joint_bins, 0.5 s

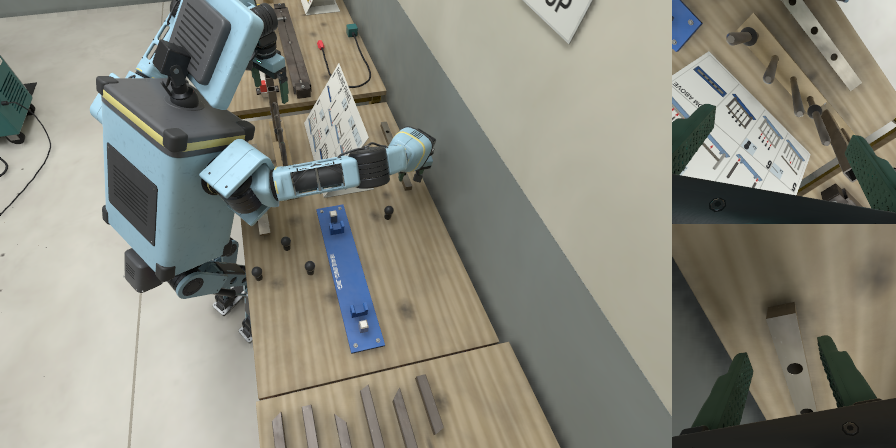R joints -50 136 44 62 126 -55 -50, 633 -433 56, 16 13 -98, -79 61 -5, 56. L joints 149 6 -81 92 -57 99 -89, 363 -45 378, 0 0 -100, 0 100 0, 110. Torso joints 408. Base. Camera -244 -848 1088, 43 38 -82, 67 -75 0

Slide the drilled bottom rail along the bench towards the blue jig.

110 132 131 119 130 139 124 130 128 128 128 128 128 128 128 255 128 128 128 128
